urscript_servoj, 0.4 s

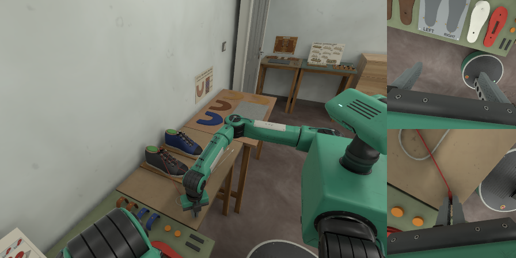R joints 90 2 -99 85 91 -81 133, 535 123 29, 0 1 -100, -76 -65 0, 5. L joints 165 70 -139 95 113 -112 19, 456 534 367, 0 0 -100, 0 -100 0, 110. Torso joints 534. Base. Camera 314 599 817, 35 -76 -54, -91 -41 -2
servoj([1.5768, 0.0311, -1.7205, 1.4886, 1.5891, -1.4114, 2.3246]) # right
rq_move(243) # right
servoj([2.8789, 1.2254, -2.4258, 1.6504, 1.9663, -1.9525, 0.3255]) # left
rq_move(0) # left
set_torso([0.534])
set_base([0.000, 0.000, 0.0000])

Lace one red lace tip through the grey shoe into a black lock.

servoj([1.5539, 0.0517, -1.7316, 1.4797, 1.5692, -1.3944, 2.2999]) # right
rq_move(255) # right
servoj([2.8792, 1.2263, -2.4259, 1.6509, 1.9657, -1.9524, 0.3253]) # left
